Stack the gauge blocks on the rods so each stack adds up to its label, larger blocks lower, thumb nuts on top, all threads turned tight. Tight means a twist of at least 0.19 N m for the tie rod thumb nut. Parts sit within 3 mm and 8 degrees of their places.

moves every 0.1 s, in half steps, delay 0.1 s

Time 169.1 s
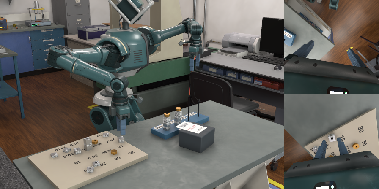C519 R476656577500600500541500409036e410577603 L575622720500600500540500592110e575571795

hold
hold
hold
R500508500
R500520498
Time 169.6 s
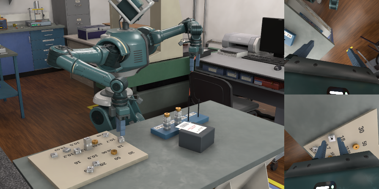C519 R476656577500600500541500409036e410577603 L575622720500600500540500592110e575571795

R500532498
R502536500
R500530500
R500518500500500500483
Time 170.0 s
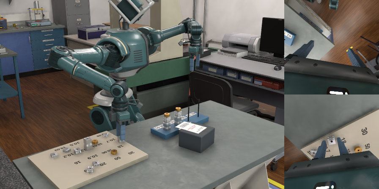C519 R476662577500600500541500409036e412578601 L575622720500600500540500592110e575571795

R500508500
R500504500
hold
hold
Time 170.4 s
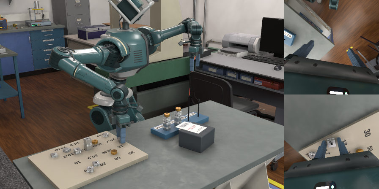C519 R476665577500600500541500409032e413578601 L575622720500600500540500592110e575571795

hold
hold
hold
R500484500
R502466502
